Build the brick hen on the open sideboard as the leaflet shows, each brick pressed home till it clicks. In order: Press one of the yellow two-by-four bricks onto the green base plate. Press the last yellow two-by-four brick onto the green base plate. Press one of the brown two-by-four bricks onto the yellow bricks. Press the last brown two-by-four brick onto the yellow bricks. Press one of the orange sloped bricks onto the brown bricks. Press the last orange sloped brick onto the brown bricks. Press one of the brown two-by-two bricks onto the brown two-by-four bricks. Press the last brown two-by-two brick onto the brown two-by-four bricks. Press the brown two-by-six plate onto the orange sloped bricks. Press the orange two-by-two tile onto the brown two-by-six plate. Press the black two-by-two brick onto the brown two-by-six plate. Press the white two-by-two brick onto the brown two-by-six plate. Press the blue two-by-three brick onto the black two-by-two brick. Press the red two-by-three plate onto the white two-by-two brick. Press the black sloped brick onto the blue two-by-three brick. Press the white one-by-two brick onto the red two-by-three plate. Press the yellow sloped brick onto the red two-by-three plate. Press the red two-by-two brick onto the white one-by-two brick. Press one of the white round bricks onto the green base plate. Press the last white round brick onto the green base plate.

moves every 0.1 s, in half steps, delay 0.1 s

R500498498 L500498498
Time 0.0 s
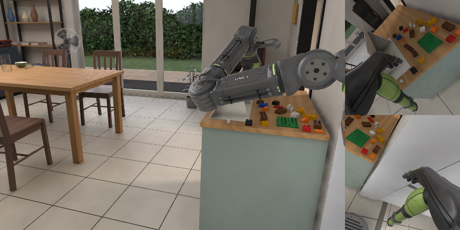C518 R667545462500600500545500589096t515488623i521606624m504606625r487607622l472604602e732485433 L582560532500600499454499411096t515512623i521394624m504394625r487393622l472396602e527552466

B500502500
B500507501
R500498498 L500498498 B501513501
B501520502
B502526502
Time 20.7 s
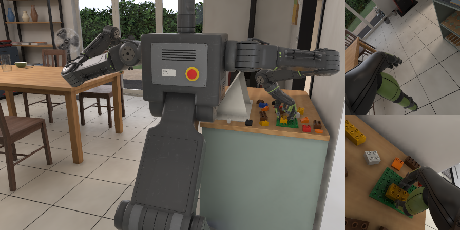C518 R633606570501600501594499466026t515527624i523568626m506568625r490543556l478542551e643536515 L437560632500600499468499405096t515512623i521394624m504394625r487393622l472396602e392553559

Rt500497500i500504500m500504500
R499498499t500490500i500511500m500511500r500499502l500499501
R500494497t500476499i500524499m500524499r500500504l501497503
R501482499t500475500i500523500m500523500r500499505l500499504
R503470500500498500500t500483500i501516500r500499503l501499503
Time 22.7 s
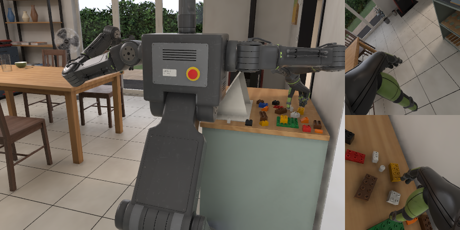C518 R655598593498600499587502549082t515498624i524595626m506595625r490540566l479539559e645530506 L437560633500600499468499405096t515512623i521394624m504394625r487393622l472396602e392553559

R532494531500466500500
R532494531500464500500
R532494531503464500500
R532496531503464500500
R530498529500464500500
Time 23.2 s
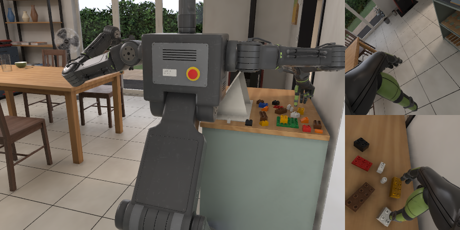C518 R664597602498600499566502575082t515498624i524595626m506595625r490540566l479539559e645530508 L437560633500600499468499405096t515512623i521394624m504394625r487393622l472396602e392553559

R527504527500466500500
R523508523501468499500
R513506512501480499500e497500513
hold
hold
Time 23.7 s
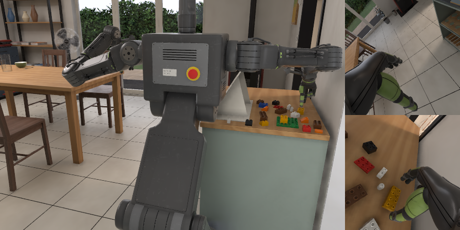C518 R669599608498600498546502589082t515498624i524595626m506595625r490540566l479539559e644531514 L437560633500600499468499405096t515512623i521394624m504394625r487393622l472396602e392553559

hold
hold
hold
R497520497501500499500
R496540496503502497500
R497542497503502497500
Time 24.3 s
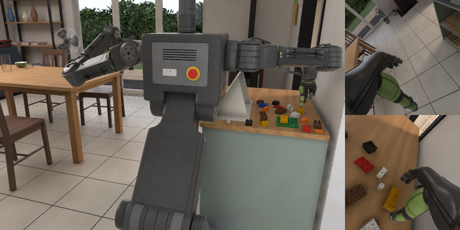C518 R669600608499600499546501589082t515498624i524595626m506595625r490540566l479539559e644532514 L437560633500600499468499405096t515512623i521394624m504394625r487393622l472396602e392553559

R499532499
R500518497
hold
hold
hold
hold
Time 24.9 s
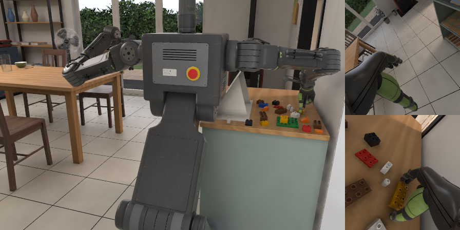C518 R669608607500600500547500588082t515498624i524595626m506595625r490540566l479539559e644534515 L437560633500600499468499405096t515512623i521394624m504394625r487393622l472396602e392553559

hold
R499496499
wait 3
Rt500512500i500490500m500488500
Ri500489500
Rt500512500i500490499m500488500
Rt500511500i500490500m500488500
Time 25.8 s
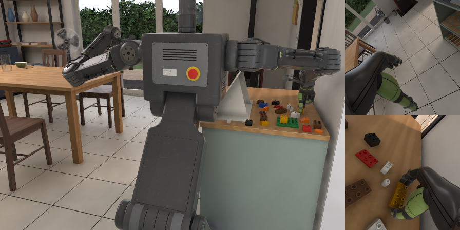C518 R669607607500600500547500588062t515508624i524586626m506585625r490540566l479539559e644534515 L437560633500600499468499405096t515512623i521394624m504394625r487393622l472396602e392553559

Rt500498500i500489500m500501500
Rt501509500i499497500m500497499r500500499
Rt501520498i499496499m500494498r500500497l500500497
Rt502530496i499493499m500489498
Rt502526496i499490499r500500497
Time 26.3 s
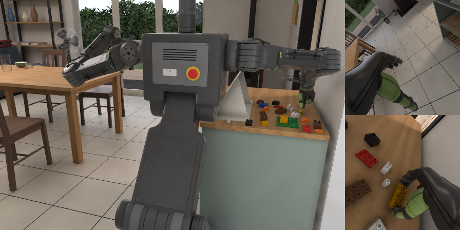C518 R669607607500600500547500588059t515510624i524584625m506583625r490540564l479540558e644534515 L437560633500600499468499405096t515512623i521394624m504394625r487393622l472396602e392553559

Rt501526496i499486499m500485498r500500497l501501498
Rl501501498
Rr500500497l501501498
Ri499487499m499486497r500500497l500500498
R497484495
R492458491500498500500r500501497l500500498
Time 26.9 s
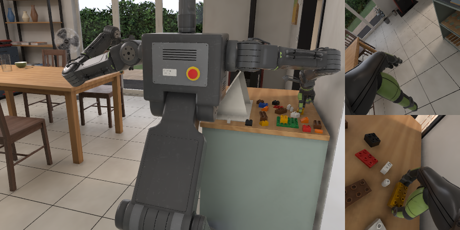C518 R669607607500600500547500588058t515510624i524583625m507583625r490540560l479541554e644534515 L437560633500600499468499405096t515512623i521394624m504394625r487393622l472396602e392553559

R481440473500496500500
R463438448500494500500
R449448428500492500500r500501499l500501498
R441464418500492500500
R438482413499490501500
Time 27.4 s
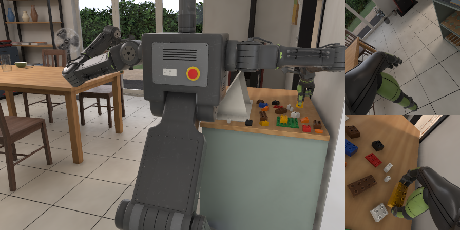C518 R662595597501600500543499590058t515510624i524583625m506583625r490541557l479541552e646530500 L437560633500600499468499405096t515512623i521394624m504394625r487393622l472396602e392553559

R438496413499490501500r499501499
R438506413499492501500
R440512417499492501500
R449518431499492501500
R464526450499494501500
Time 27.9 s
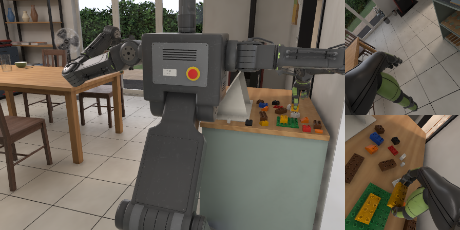C518 R645594574501600500535499593058t515510624i524583625m506583625r490542556l478542551e643528477 L437560633500600499468499405096t515512623i521394624m504394625r487393622l472396602e392553559

R478524470499496501500
R489512488
hold
hold
hold
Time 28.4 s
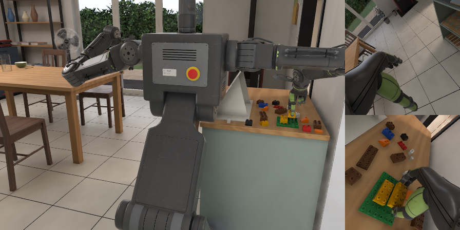C518 R640598567500600500533500595058t515510624i524583625m506583625r490542556l478542551e641528471 L437560633500600499468499405096t515512623i521394624m504394625r487393622l472396602e392553559

hold
hold
R501500501
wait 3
R503512500
R504524498500500497500
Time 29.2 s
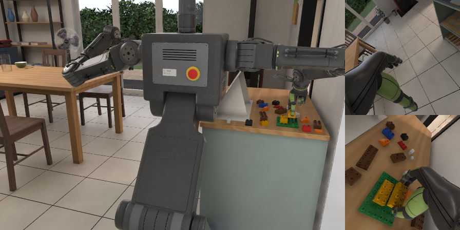C518 R640598567500600500533500595058t515510624i524583625m506583625r490542556l478542551e641528471 L437560633500600499468499405096t515512623i521394624m504394625r487393622l472396602e392553559

R503524500
R500516500500500497500
R499510499
R499508499
R500504500
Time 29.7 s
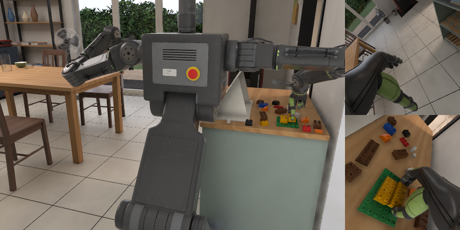C518 R641603567502600499533500595058t515510624i524583625m506583625r490542556l478542551e642528473 L437560633500600499468499405096t515512623i521394624m504394625r487393622l472396602e392553559

hold
hold
R499498501
R497500500
hold
hold
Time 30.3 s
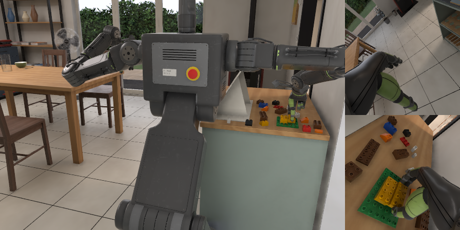C518 R640604567502600499533500595058t515510624i524583625m506583625r490542556l478542551e642528473 L437560633500600499468499405096t515512623i521394624m504394625r487393622l472396602e392553559

R500500500
R500502500
R500504500
R500504500
R499504499
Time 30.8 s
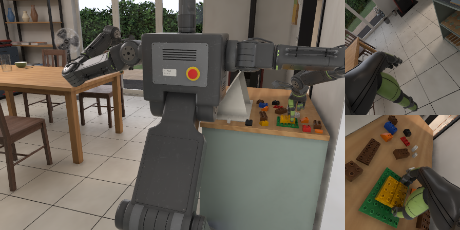C518 R640605567502600500532500595058t515510624i524583625m506583625r490542556l478542551e642528474 L437560633500600499468499405096t515512623i521394624m504394625r487393622l472396602e392553559

R500506497
Rt500526496m500486497r500501500
R501506499
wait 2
R500508497t500531494i499485498m500484496
R500512497t502544488i499479497m500478494
R500518497t503545487i498478497m500477494
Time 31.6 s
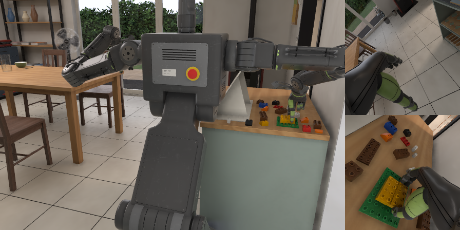C518 R640605567502600500533499595058t515510624i524583625m506582625r490543556l478542551e642528474 L437560632500600499468499405096t515512623i521394624m504394625r487393622l472396602e392553559

R498522496t503546486i498477496
R498526496t503546486m499477494
R500530494t504546486
R498530493
R498532493
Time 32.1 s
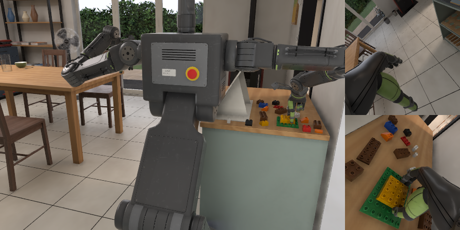C518 R640606567503600501533498594057t514510624i523582625m506582625r490543556l478542551e642529474 L436560632500600499468499405096t515512623i521394624m504394625r487393622l472396602e392553559

R498532493496500502500
R498532493
hold
hold
R503500500t504536493i499482498m500482497
R503500497t501513499i500494500m500494499
